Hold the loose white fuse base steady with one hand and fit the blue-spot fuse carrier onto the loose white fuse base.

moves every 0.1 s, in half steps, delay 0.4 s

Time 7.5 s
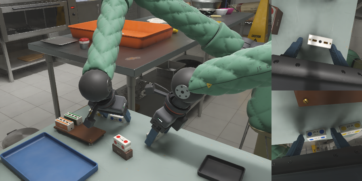C525 R486615433521580556406500535070e500508510 L517615404468591528565500576064e636511334

R502496501500500500490
hold
hold
hold
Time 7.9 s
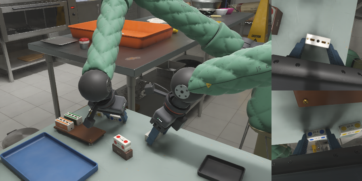C525 R486615433522580556406500535049e500508510 L517615404468591527564500577059e636510334

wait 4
R504496500
L503498499
hold
hold
hold
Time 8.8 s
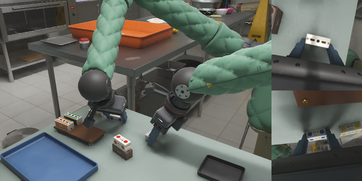C525 R486615433522580556406500535049e500508510 L517615404468591527564500577059e636510334

R504484502499498502500
R504470500494494504500
R504466497486488507500
R503468499480484506500
R503468499473480505500
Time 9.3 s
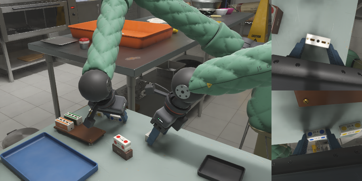C525 R486614433521580556406500535049e500508511 L517615404468591527564500577059e636510334

R504470497471478506500
R507474494471478506500
R508474493471478504500
R508474493470476504500
